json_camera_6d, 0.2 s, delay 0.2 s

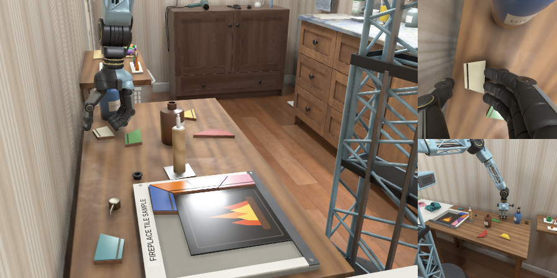R -301 -53 1282, -9 93 36, 88 -10 47, 60, tips 0 -81 176, 30 2 172, 0 2 172, -30 2 172. Camera 514, 1 -91 -41
{"arm": {"position": [-0.301, -0.053, 1.282], "rotation": [-0.473, -0.359, 0.805, 0.876, -0.097, 0.471], "gripper": 0.060, "thumb": [0.000, -0.081, 0.176], "index": [0.030, 0.002, 0.172], "middle": [0.000, 0.002, 0.172], "ring": [-0.030, 0.002, 0.172]}}

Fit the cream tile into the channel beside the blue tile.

{"arm": {"position": [-0.301, -0.036, 1.289], "rotation": [-0.474, -0.358, 0.805, 0.876, -0.099, 0.472], "gripper": 0.059, "thumb": [0.000, -0.081, 0.176], "index": [0.030, 0.002, 0.172], "middle": [0.000, 0.001, 0.172], "ring": [-0.030, 0.002, 0.172]}}
